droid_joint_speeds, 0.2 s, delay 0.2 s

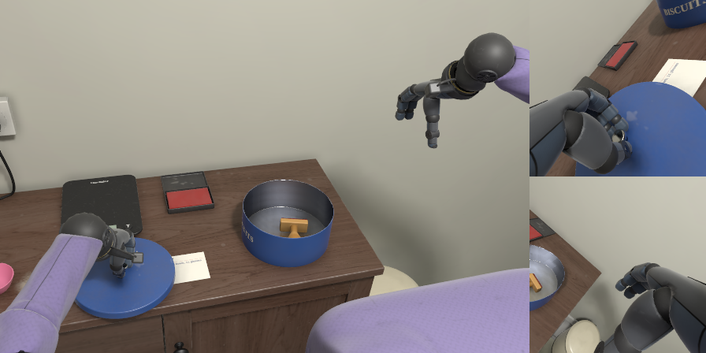R joints 134 29 -80 95 84 -97 64, 563 -121 318, 0 0 -100, 100 0 0, 83, tips 17 -11 104, 26 92 107, 7 92 107. L joints 114 75 -105 95 90 -47 4, 594 434 41, 1 0 -100, -96 30 -1, 11, tips 17 -29 104, 26 -55 106, 7 -55 106. Torso joints 183. Camera -135 405 784, 76 -26 -59, -27 -96 6

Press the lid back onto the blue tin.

[-0.01, 0.00, -0.01, 0.01, -0.01, 0.01, 0.00, 0.00, 0.000, 0.000, 0.000, 0.000, 0.000, 0.000, 0.000, 0.000, 0.000, 0.40, -0.28, -0.12, 0.20, -0.12, -0.25, 0.55, 1.00, 0.000, 0.000, 0.000, 0.000, 0.000, 0.000, 0.000, 0.000, 0.000, 0.005]
